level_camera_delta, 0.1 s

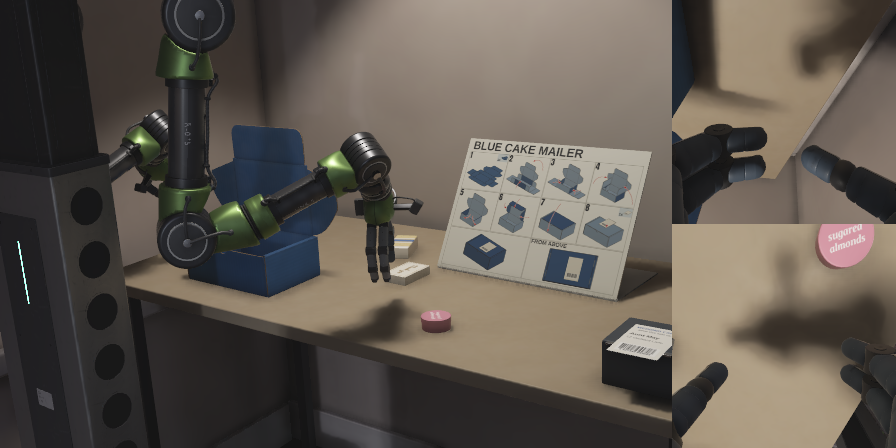R 57 543 1660, 5 100 0, -23 1 -97, 90, tips 0 -54 145, 12 53 147, -12 53 147. L -424 495 2095, 20 87 45, -88 -5 48, 24, tips 0 21 129, 12 -20 130, -12 -20 130. Base. Camera 1423, -2 26 96, 100 7 0

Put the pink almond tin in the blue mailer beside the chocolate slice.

R552509444500530503501t500500500i500500500m500500500 L500500500500500500499t500499500i500500500m500500500
